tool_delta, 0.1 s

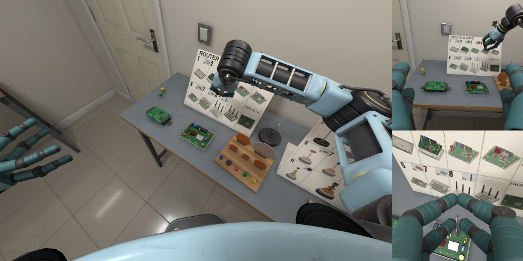R 106 362 459, 6 82 57, 93 16 -34, 0, tips 19 -7 130, 19 6 130, -19 9 131, -19 -9 131. L -340 276 168, 59 7 80, 80 -7 -59, 112, tips 19 66 131, 19 -66 131, -19 -66 131, -19 66 131. Base. Camera 1457, 0 81 58, 100 0 0

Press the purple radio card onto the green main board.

R437458538488494505500t500502499i500496498m500495498r500505498 L500500500500500500500 B500500500
